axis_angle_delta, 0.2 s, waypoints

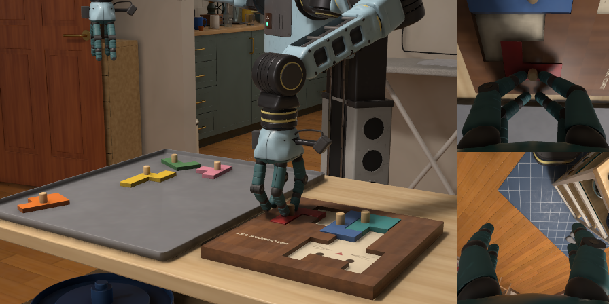R 518 -213 1029, 1 -1 -100, 0 100 -1, 112, tips 19 -66 131, 19 66 131, -19 66 131, -19 -66 131. L 317 603 836, -2 -1 -100, 76 65 -2, 16, tips 19 16 131, 19 -16 131, -19 -11 129, -19 11 129. Base. Camera 702 1654 1188, -26 -94 -23, -96 27 -1

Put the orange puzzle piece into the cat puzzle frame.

right position: 0.0 0.0 0.0; index: 0.0 0.0 0.0; middle: 0.0 0.0 0.0; ring: 0.0 0.0 0.0
left position: 0.0 0.0 1.7; gripper: 2.3; thumb: 0.0 0.4 0.0; index: 0.0 -0.4 0.0; middle: 0.0 -0.8 0.2; ring: 0.0 0.8 0.1
base: 0.0 0.0 0.0
